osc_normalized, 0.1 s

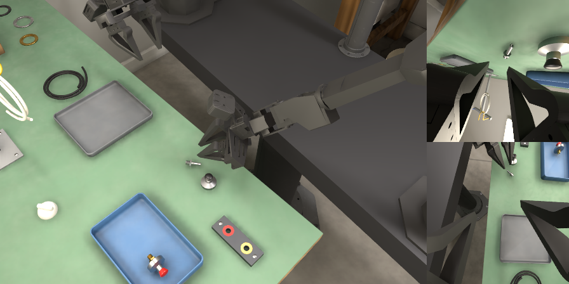R 342 -178 185, -4 60 -80, 91 36 22, 66. L 350 27 49, 58 -52 -62, 66 75 0, 28. Camera 626 416 706, -37 -47 -80, -79 61 1

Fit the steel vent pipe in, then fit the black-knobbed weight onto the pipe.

[0.000, 0.000, 0.000, 0.000, 0.000, 0.000, -1.00, 0.000, 0.000, 0.000, 0.000, 0.000, 0.000, 0.15]
